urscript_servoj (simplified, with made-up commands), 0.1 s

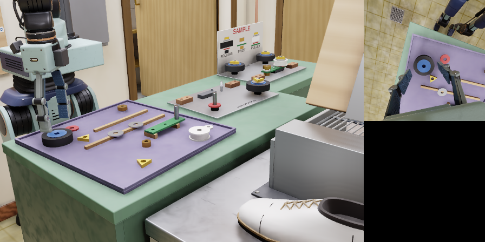R joints 27 28 -2 113 2 38 -65, 423 -211 71, 0 1 -100, -56 83 0, 83. Torso joints 429. Base. Camera 1318 -659 417, -67 65 -36, 71 71 -4
servoj([0.4742, 0.4970, -0.0294, 1.9748, 0.0371, 0.6701, -1.1274])
rq_move(102)
set_torso([0.429])
set_base([0.000, 0.000, 0.0000])

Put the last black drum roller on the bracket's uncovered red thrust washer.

servoj([0.4718, 0.5120, -0.0308, 1.9821, 0.0309, 0.6416, -1.1278])
set_base([0.000, 0.000, -0.0001])
